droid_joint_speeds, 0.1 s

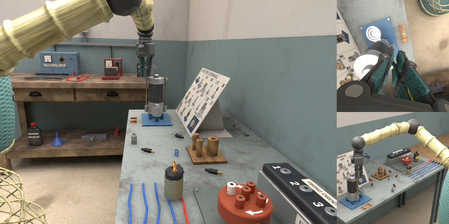R joints 120 26 69 92 -63 -83 -153, 766 -21 246, 0 0 -100, -53 85 0, 9. Torso joints 565. Base. Camera 243 -1064 392, 52 81 -29, 85 -53 3

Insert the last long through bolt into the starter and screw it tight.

[0.08, -0.04, -0.11, 0.00, 0.08, 0.07, 0.63, 1.00, 0.000, 0.000, 0.000, 0.00]
